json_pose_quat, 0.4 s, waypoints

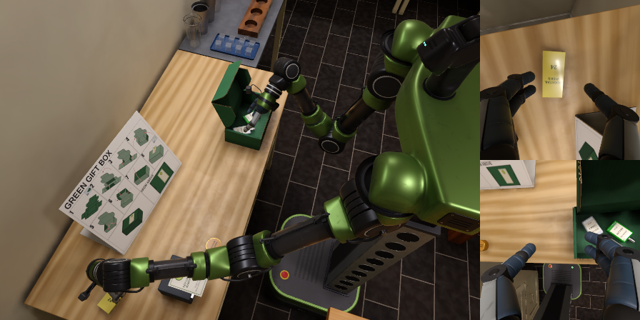R 481 -151 1072, 41 17 -89, 7 -99 -15, 75, tips 0 -47 145, 12 45 147, -12 46 147. L 725 544 947, 12 18 -98, 96 -26 7, 75, tips 0 47 146, 12 -46 147, -12 -45 147. Base. Camera 285 629 2089, 15 -50 -85, -95 -32 3
{"right": {"position": [0.481, -0.151, 1.072], "rotation": [0.083, -0.973, -0.019, -0.214], "gripper": 0.075, "thumb": [0.000, -0.047, 0.145], "index": [0.012, 0.045, 0.147], "middle": [-0.012, 0.046, 0.147]}, "left": {"position": [0.725, 0.544, 0.947], "rotation": [0.035, -0.788, -0.606, -0.101], "gripper": 0.075, "thumb": [0.000, 0.047, 0.146], "index": [0.012, -0.046, 0.147], "middle": [-0.012, -0.045, 0.147]}, "base": [0.000, 0.000, 0.000]}

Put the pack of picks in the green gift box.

{"right": {"position": [0.481, -0.150, 1.072], "middle": [-0.012, 0.045, 0.147]}, "left": {"position": [0.718, 0.547, 0.907], "rotation": [0.037, -0.780, -0.616, -0.105], "gripper": 0.068, "thumb": [0.000, 0.045, 0.146], "index": [0.012, -0.045, 0.147], "middle": [-0.012, -0.043, 0.147]}}
